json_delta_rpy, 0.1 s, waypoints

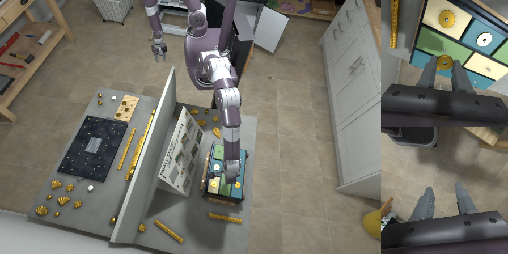R 300 -233 149, 1 0 -100, 96 27 1, 43. L 22 686 177, -11 1 -99, -10 -99 0, 32. Base. Camera 289 955 1255, -10 -48 -87, -99 15 3

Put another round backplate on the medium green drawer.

{"right": {"position": {"x": 0.8, "y": -1.1, "z": -0.6}, "rotation": {"roll": 0.1, "pitch": -0.2, "yaw": -0.6}}, "left": {"position": {"x": -0.5, "y": 1.9, "z": -0.5}, "rotation": {"roll": 0.0, "pitch": 0.2, "yaw": -0.8}, "grip": 0.29}, "base": {"forward": 0.2, "left": 0.2, "turn_left": 0.0}}
